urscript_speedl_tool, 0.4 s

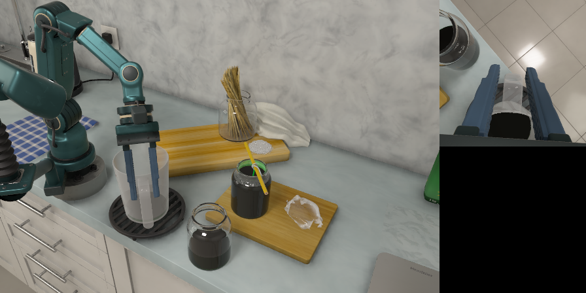R -144 508 596, 11 86 -49, -98 0 -21, 32. Camera 657, 0 55 83, 100 -1 0

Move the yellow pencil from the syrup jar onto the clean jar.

speedl(in_tool([0.011, -0.210, -0.042, 0.41, -0.08, 0.27]), a=5)
rq_move(153)
